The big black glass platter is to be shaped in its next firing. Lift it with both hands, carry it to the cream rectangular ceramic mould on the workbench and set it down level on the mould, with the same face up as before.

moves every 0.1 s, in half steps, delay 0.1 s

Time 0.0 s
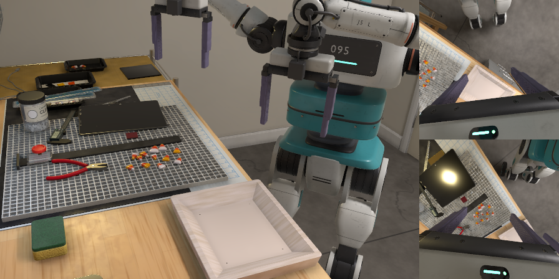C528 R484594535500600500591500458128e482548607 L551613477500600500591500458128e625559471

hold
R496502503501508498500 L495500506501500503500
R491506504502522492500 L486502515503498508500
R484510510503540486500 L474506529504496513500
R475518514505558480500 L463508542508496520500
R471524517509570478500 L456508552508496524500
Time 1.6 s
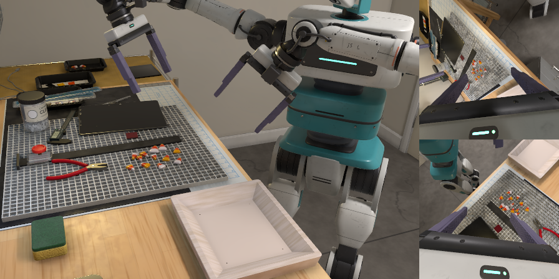C528 R463613547544588485440517422128e477564616 L519620512443581517575559469128e625571467

R463524529513580475500e520498537 L453514553508504529500
R461524529510580471500e525486535 L453514553509506527500
R460526531507580468500 L455516554509506527500
R459526533505578464500 L454516551510506530500
R461524534499576462500 L454516551511508528500
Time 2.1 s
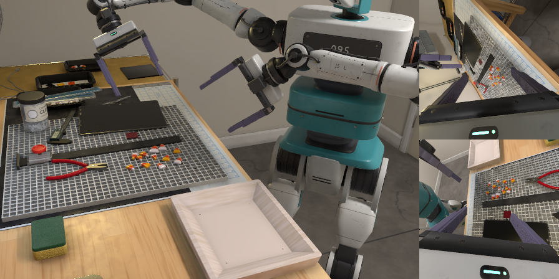C528 R452620555546577455412545487128e483563626 L506624527425561526554579471128e620582468

R461524534497572458500 L456518552511508528500e477572515
R459524537492570453500 L458518553511510528500
R458526539488566449500 L459520551511510528500
R456528538485562445500 L457522550511510528500
R461528537484552447500 L461520546510508525500
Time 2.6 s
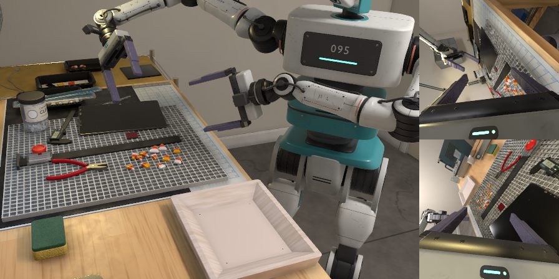C528 R440626565534553422450580533128e487564633 L494629542415536538529593477128e614603472

R467526530483542453500 L468518537510506521500
R475520523487530464500 L477512529508506515500
R483516516489518477500 L484510519504504509500
R491510509493508487500 L491506509502502505500
R498504504498502495500
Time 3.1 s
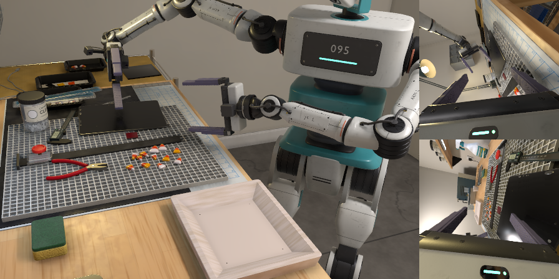C528 R433632572523531408491595530128e483574632 L487633550413520545513597482128e610618481

hold
hold
R501502498
R501512494
R501522489
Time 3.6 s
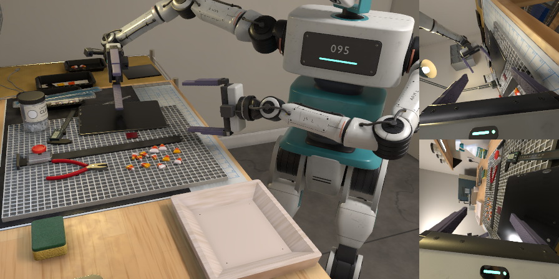C528 R432632572522531408493595530128e483575632 L487633550413520545513598482128e610619481

R499526493
R499524497503502499500 L499500502
R502520501
R504520500505500498500
R514522503507498495500
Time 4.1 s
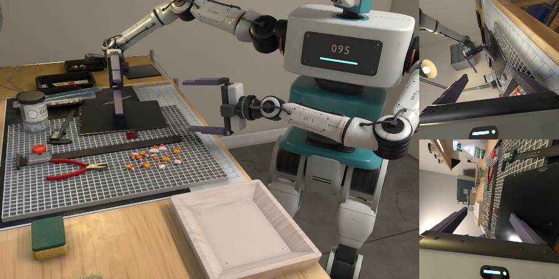C528 R432637571521531407493595530126e481577630 L487633551413519545512598482128e610619481

R524524505506498492500 L499502502
R538524510
R543522513
R551522514
R556522517
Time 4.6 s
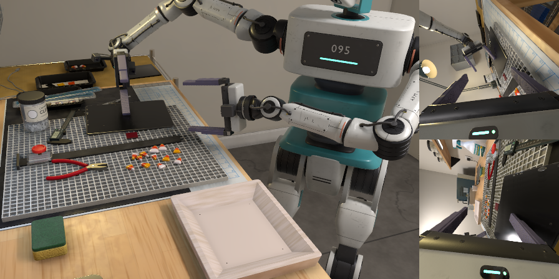C528 R439637572521531407493595530126e484573633 L487633551413519545512598482128e610620481

R563522518 L499500502
R564522519
R566520520
R568520521
R572520521
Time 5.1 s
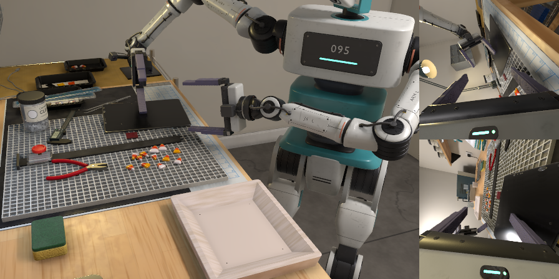C528 R452637576520531407493595530126e492565639 L487633551413519545513598482128e610620482

R574520522 L501498503
R573520519
R573518519
R569518519
R561518517
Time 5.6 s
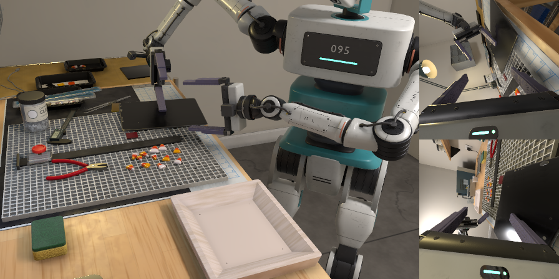C528 R468637580521532407493595531126e500558643 L487633551413519545512598482128e610620482

R549516509504496493500 L499500502
R538516499
R526516475502498496500 L499502502
R518514455499498497500
R513514453
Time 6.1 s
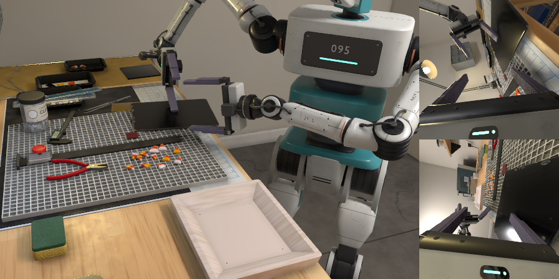C528 R477637579521531407493595530126e505554644 L488632552413519545512598482128e610620482

R512514459
R510514471
L498500499
hold
hold
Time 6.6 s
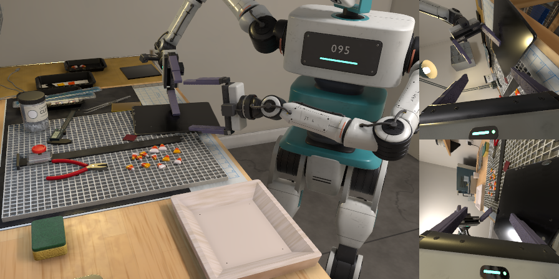C528 R478637573522531407493595530126e505554644 L488632552413519545512598482128e610620482

hold
hold
L496504498
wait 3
R502516496503498499500
R502518501505500498500 L496502498
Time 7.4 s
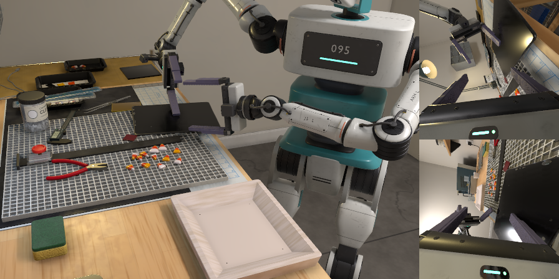C528 R478637573522531407493595530126e505554644 L487633551413519545512598482128e610620482

R507520504504500496500 L495502497499500502500
R513520509505498494500 L495502497
R518520509
R520518510 L498500499
R518518509505500494500 L496500498
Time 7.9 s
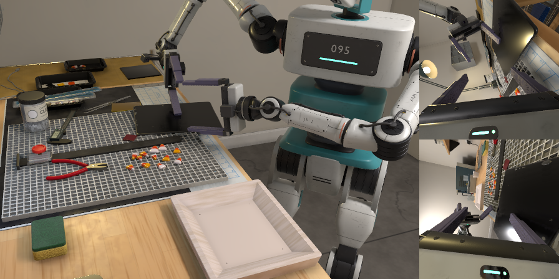C528 R480637574522532408493595531125e505553644 L487633551413519545512598482128e610620482

R512520508
L498502499
hold
hold
hold
R504506502504498497500
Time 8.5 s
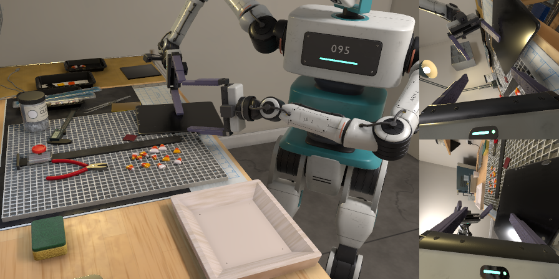C528 R481637574521531407493595530125e506553644 L487633551413519545512598482128e610620482

R501492503500498500500
R494486513498502499500
R482482527497506496500
R468488551496508496500
R456494570496512496500
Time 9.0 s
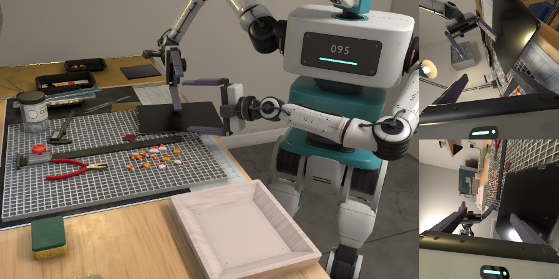C528 R479634579519529406494596528128e508552645 L487633551413519545512598482128e610620482

R451498580493516496500
R450500582491516496500
R455502571493514496500
R463504555495510497500 L498504499
R479512532496506498500 L499512502
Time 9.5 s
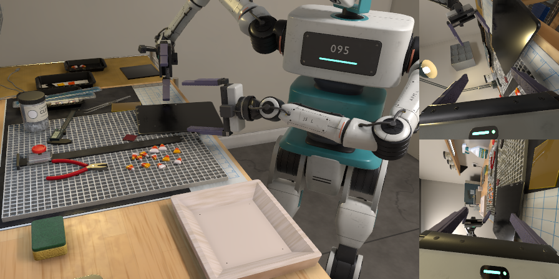C528 R466633600507522403501597523128e506560649 L487633551413519545512598482128e610620482

R490520511 L499520506
R496518498500502500500 L498520508
R502516492 L498516508
R504510488 L500510509
R502504487 L498504513
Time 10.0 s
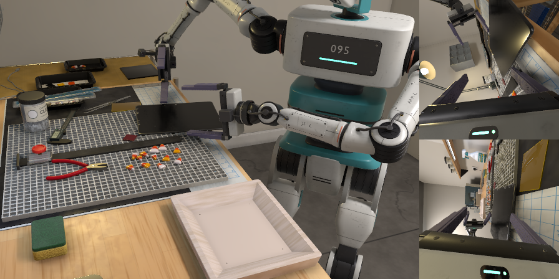C528 R464638601505521402503598521128e504565649 L486637552413519545512598482128e610623484

R504498484496500498500 L497498519505502503500
R507496481491498496500 L498492526509504504500
R510494476487498494500 L498490535511506505500
R512492468484498492500 L498486544514508507500
R513490466 L498482548
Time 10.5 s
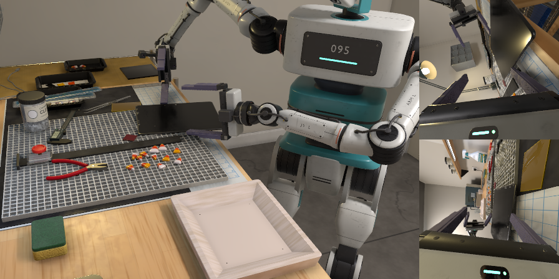C528 R464638600505520402503598520128e504565649 L486637554413517546511598483128e610625485

R514488464482496491500 L498480548516508508500
R513482466 L496474547
R513476466 L496466547
R514468467 L499456547
R516464468 L499450547
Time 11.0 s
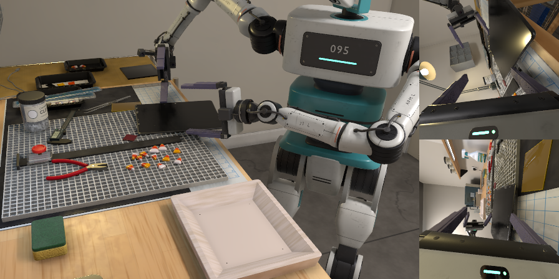C528 R464636600505521402503598522128e505564649 L486636554413519545511598481128e609625485

R514460467 L499448547
R514462467 L499450547
R514472467 L500458545
hold
R513484469
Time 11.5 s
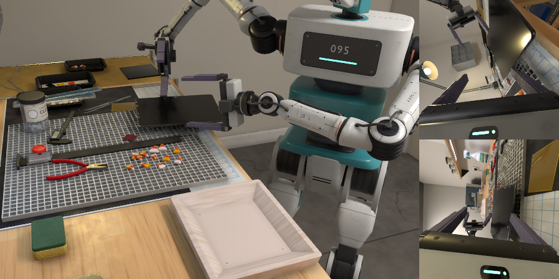C528 R464631600505522403503598522128e507560649 L486631554413519545512598481128e609621484

hold
R514486467
R515484461479494492500 L503472539
R515482452479492492500 L506470532
R517478439479490492500 L512466521520504510500e506518505
R519474431479486489500 L516462513520502510500e514526503
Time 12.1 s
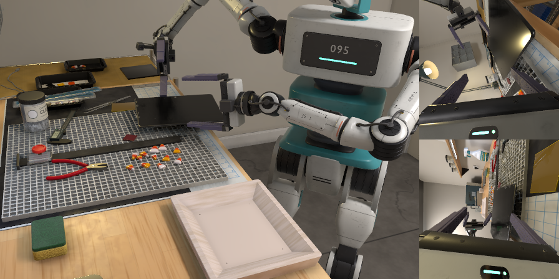C528 R464630598507522403502598522128e507559649 L487630553413519545512598481128e609621483

R521472419479482489500 L521462504521502511500e524532501
R520474407480480490500 L523464494521500511500
R524476395480476490500 L528466485520498510500
R526478386480474490500 L531470478520496510500
R531482381481474488500 L532474471519494512500
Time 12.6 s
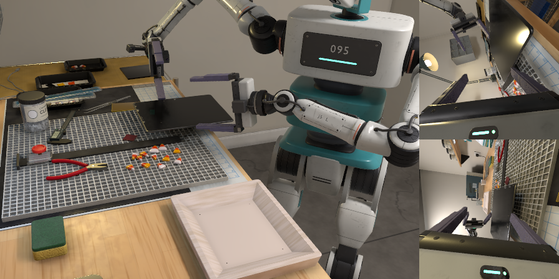C528 R465627583522522405499597522128e502558645 L494627542410520539514598483128e619622477

R533484378481476488500 L531478469519494512500
R534486378482476487500 L530478468521492513500
R538486380482476487500 L528478467520492514500
R540484381482478487500 L525478468517492515500e546540510
R542484380485478486500 L522478466515490514500
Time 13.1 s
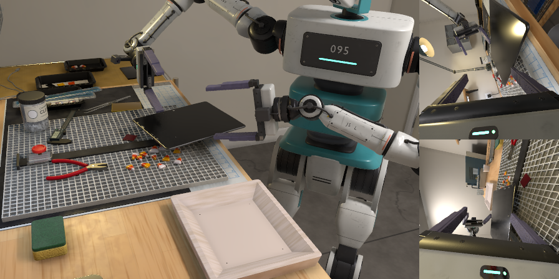C528 R467627557542522412494597522128e492563638 L506626524406521527518598488128e635627473

R544486381485480486500 L520476465514490516500
R546486382485480486500 L519476462516490517500
R549486384486480484500 L519478462513488518500
R552486383486482484500 L515480461513488518500
R553486386488484485500 L514478460513488518500
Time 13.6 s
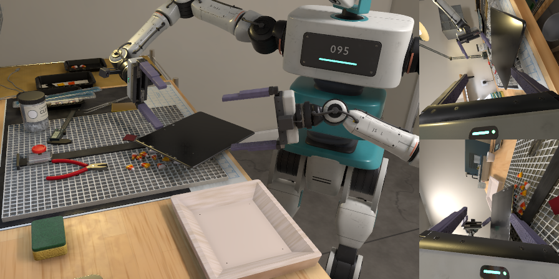C528 R471627529555523420488597519128e481575629 L516626508403521514520598492128e649630471

R557486387488484483500 L513476457511486519500e531538527
R558486388488484483500 L511478456508484520500e528540530
R558486388490484484500 L509478455508486520500
R562486390490484484500 L507478454508486520500
R564488391491486482500 L506478452507484521500
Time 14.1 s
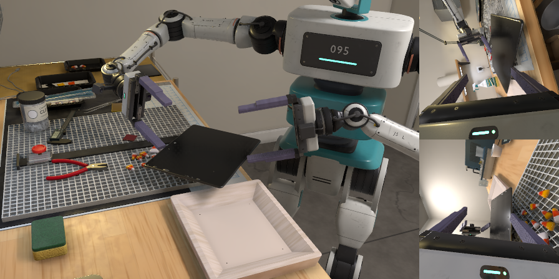C528 R476627501562523425484597516128e472591614 L525626492402522499522598498128e661631472

R566488392491488482500 L505476449505482521500
R569488394493488483500 L504476448503482521500
R570488396493488483500 L502476447503482521500
R572490397494488481500 L501478445503480521500
R573490400496490482500e511532398 L500476442503480521500
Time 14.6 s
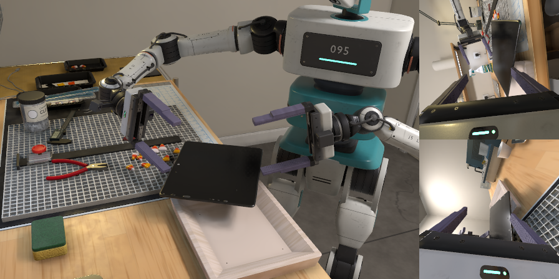C528 R482627473565521427480597511128e469604591 L533626477404522483522598503128e668635476

R575490404496492482500e516526405 L499476439500480522500
R576490406496492482500e523524406 L499476439498480521500
R576496411498492481500 L498480441496480521500
R574498421498492481500 L496482442496480521500e486540533
R572500433498492481500 L493486447496482521500e484538532
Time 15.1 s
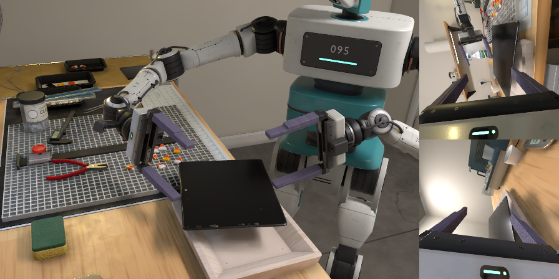C528 R491627446564518426478598505128e473608567 L538627462408522467520598509128e671638480

R566500444500492482500 L491484451494484521500e483538534
R565504455502492483500 L489484454492486521500e481538533
R563504464503492481500 L488484462493488519500e479538532
R558502473 L488484467493488519500e480536530
R552500486505490482500 L486482470
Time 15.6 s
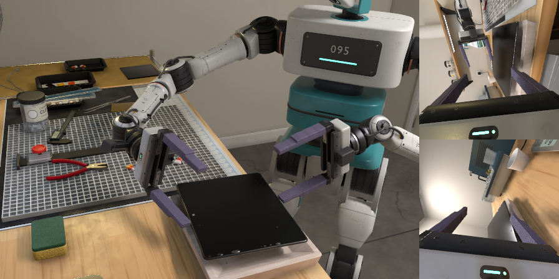C528 R497629429562515423478598501128e480611552 L541630453413522457518598512128e671641482

R550498494 L484478474490494520500
hold
L483474485
hold
hold
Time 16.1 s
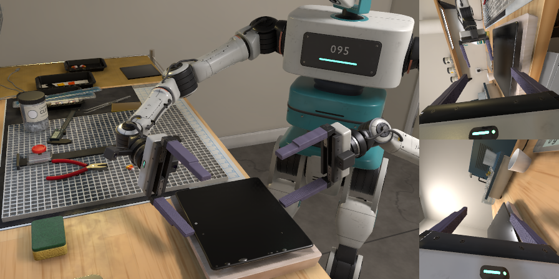C528 R498630425561514422478598500128e482612548 L542631451414521454517598513128e671642483

R546500512 L483480485
R547504513507488481500 L485486486
R548506515 L486486484
R548504515 L486484484
R547502513 L484482483
R546502512 L483480485489498517500
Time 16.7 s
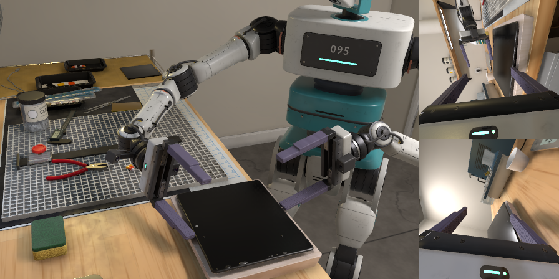C528 R499633425560513421479598500128e482613549 L542633451414521454517598513128e672643485

R541506512508488484500 L483484485490498515500
R535508511506490487500 L487488487492498512500
R522504509504494491500 L491492491494498508500
R509502504504496493500 L496496494496498507500
R496500500503498495500 L504498497497498505500
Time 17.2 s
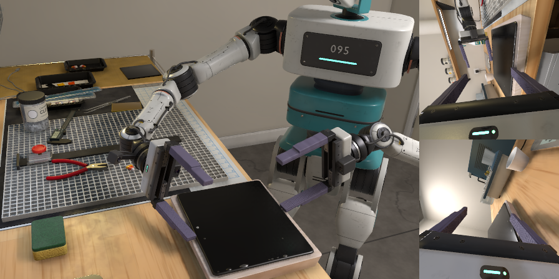C528 R499634426559513421477597499128e482614550 L542634451414522455518597514128e672643484

R488498496504500497500 L511498501497500501500
R487496498 L509498504
R496496500501500498500
hold
hold
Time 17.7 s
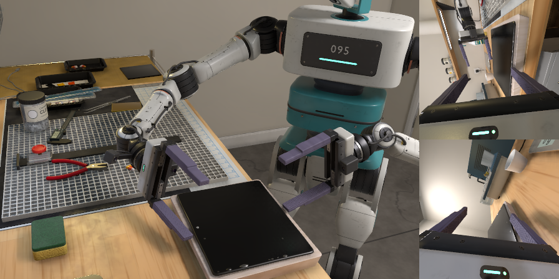C528 R497633425560514421478598500128e483613549 L544634451414522455518598513128e674643485

R500500500
hold
L502498501
hold
L502498501
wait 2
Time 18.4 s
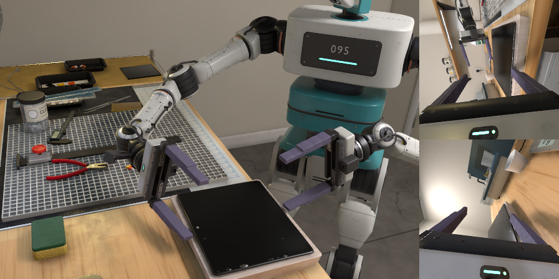C528 R497633425560513421478598500128e483614549 L544634451413521455517598513128e674643485

R499484502 L504484500
R495466506 L509466500e505482482
R487448516 L521448499e513470475
R484436523 L533434501e522462475
R478426534 L547426501e534454477
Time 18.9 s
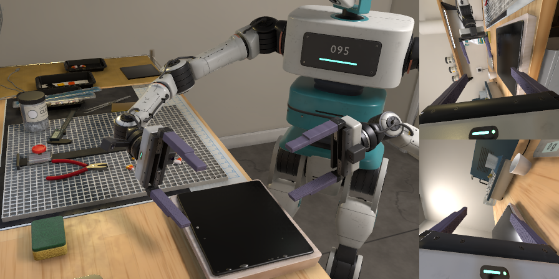C528 R495624428559513421478598500128e480611551 L548625451414521455517598513128e675639482

R475428541 L555428503e544450480
R474440538 L553440502e545454487
R478456531 L543456499e539464493
R488476519 L525476499e523480498
Le506494501
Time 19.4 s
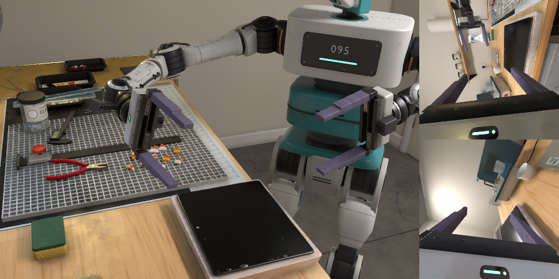C528 R489608437559514421478598500128e473603561 L561609452414522455518598513128e686627477

hold
hold
hold
hold
hold
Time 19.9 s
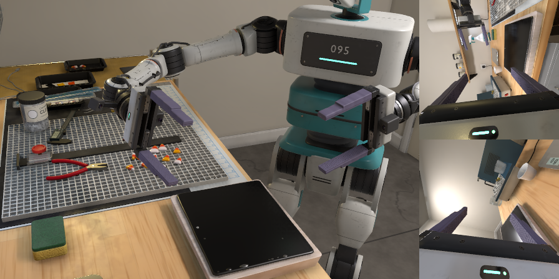C528 R489608437560513421478598500128e473602562 L561609452414521455517598513128e687626478

hold
hold
hold
hold
hold
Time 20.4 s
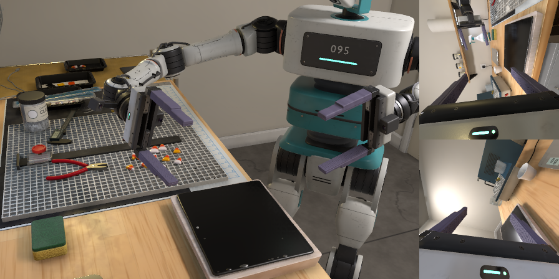C528 R489608437560513421478598500128e473602562 L561609452414521455517598513128e687627478

done
